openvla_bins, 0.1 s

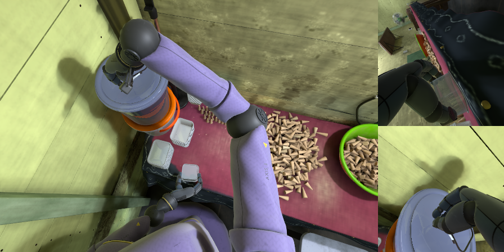R -172 -117 537, 7 35 93, -90 -37 21, 0, tips 17 33 106, 26 46 107, 7 46 107. L 1 208 803, 15 -74 65, -99 -10 12, 62, tips 17 -3 105, 26 -81 106, 7 -81 106. Camera 856, -7 -35 -94

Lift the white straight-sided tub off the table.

128 129 131 128 128 128 0 128 128 128 128 128 128 128 128 128 128 128 128 128 128 128 145 128 128 128 128 128 128 128 128 128
